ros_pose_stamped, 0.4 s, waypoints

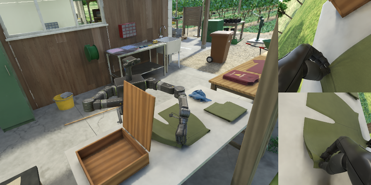R 386 -29 95, 0 -17 -99, 14 98 -17, 0, tips 15 35 125, 21 50 125, 7 50 126, -13 48 122, -28 49 109. L 716 197 53, 17 -1 -99, -70 70 -13, 0, tips 16 -39 125, 21 -53 125, 5 -51 127, -13 -47 121, -28 -48 110. Base. Camera 1528 -271 982, -86 21 -47, 28 96 -9
right_pose: {position: {x: 0.3861, y: -0.0289, z: 0.0946}, orientation: {x: 0.071, y: 0.994, z: -0.084, w: 0.004}}
right_gripper: {position: 0.0000}
right_thumb: {thumb_x: 0.0148, thumb_y: 0.0351, thumb_z: 0.1251}
right_index: {index_x: 0.0210, index_y: 0.0499, index_z: 0.1255}
right_middle: {middle_x: 0.0071, middle_y: 0.0501, middle_z: 0.1265}
right_ring: {ring_x: -0.0129, ring_y: 0.0480, ring_z: 0.1219}
right_little: {little_x: -0.0277, little_y: 0.0491, little_z: 0.1089}
left_pose: {position: {x: 0.7162, y: 0.1973, z: 0.0535}, orientation: {x: -0.384, y: 0.919, z: -0.039, w: 0.075}}
left_gripper: {position: 0.0000}
left_thumb: {thumb_x: 0.0158, thumb_y: -0.0391, thumb_z: 0.1246}
left_index: {index_x: 0.0212, index_y: -0.0534, index_z: 0.1249}
left_middle: {middle_x: 0.0046, middle_y: -0.0506, middle_z: 0.1265}
left_ring: {ring_x: -0.0126, ring_y: -0.0473, ring_z: 0.1215}
left_little: {little_x: -0.0276, little_y: -0.0484, little_z: 0.1097}
base: {forward: 0.0000, left: 0.0000, turn_left: 0.000}

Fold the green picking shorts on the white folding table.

right_pose: {position: {x: 0.3776, y: -0.0050, z: 0.1340}, orientation: {x: 0.018, y: 0.990, z: -0.139, w: -0.002}}
right_thumb: {thumb_x: 0.0184, thumb_y: 0.0685, thumb_z: 0.1102}
right_index: {index_x: 0.0188, index_y: 0.0321, index_z: 0.1179}
right_middle: {middle_x: 0.0049, middle_y: 0.0398, middle_z: 0.1212}
right_ring: {ring_x: -0.0126, ring_y: 0.0467, ring_z: 0.1213}
left_pose: {position: {x: 0.7139, y: 0.2029, z: 0.0677}, orientation: {x: -0.360, y: 0.926, z: -0.072, w: 0.090}}
left_thumb: {thumb_x: 0.0193, thumb_y: -0.0698, thumb_z: 0.1099}
left_index: {index_x: 0.0199, index_y: -0.0399, index_z: 0.1188}
left_middle: {middle_x: 0.0050, middle_y: -0.0393, middle_z: 0.1203}
left_ring: {ring_x: -0.0125, ring_y: -0.0472, ring_z: 0.1211}
left_little: {little_x: -0.0275, little_y: -0.0484, little_z: 0.1097}
